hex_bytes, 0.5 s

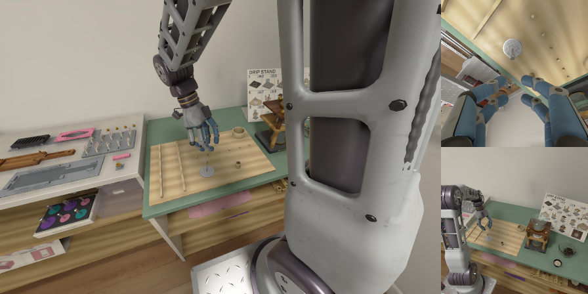R -40 342 386, 32 94 -13, 38 0 92, 24, tips 19 -21 146, 18 19 146, -18 19 146, -18 -19 146. Head -18 43. Camera 1313, 0 68 74, 100 0 0

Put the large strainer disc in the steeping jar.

8C97DE9E8800800800C96800800800800800800800800800800800800800800
